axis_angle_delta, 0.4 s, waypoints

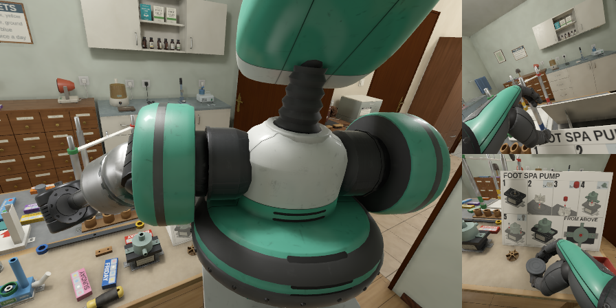R 296 20 97, -7 57 -82, 99 12 -1, 20, tips 15 27 124, 24 62 125, 6 63 125, -10 42 56, -22 42 51. L 521 222 323, 57 0 -82, -67 -57 -47, 56, tips 15 -11 124, 24 -82 125, 6 -82 125, -10 -41 66, -21 -39 60. Base. Camera -331 173 772, 88 -18 -44, -16 -98 8

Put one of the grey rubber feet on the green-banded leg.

right position: 0.0 0.0 0.0; gripper: 0.6; thumb: 0.2 1.9 -0.5; index: -0.1 -1.0 -0.3; middle: 0.0 -0.8 -0.3; ring: 0.0 0.0 0.0; little: 0.0 0.0 0.0
left position: 0.0 0.0 0.0; rotation: -0.52 -0.32 -0.79 0.1; gripper: 5.6; thumb: 0.0 0.0 0.0; index: 0.0 0.0 0.0; ring: 0.0 0.0 0.0; little: 0.0 0.0 0.0
base: 0.1 0.1 0.0
